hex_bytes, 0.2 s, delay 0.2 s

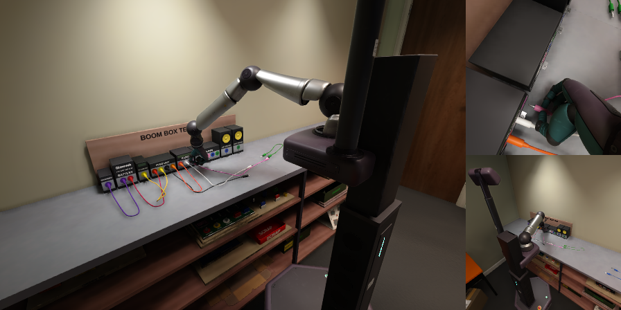R -227 485 1056, -54 84 1, 73 47 50, 0, tips 18 36 106, 19 55 109, 7 45 62, -10 44 55, -22 42 50. Base. Camera 515, -1 38 92, 100 3 0

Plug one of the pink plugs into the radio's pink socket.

82A807817800800800FFF800800800800800800800800800800800800800800800800800800
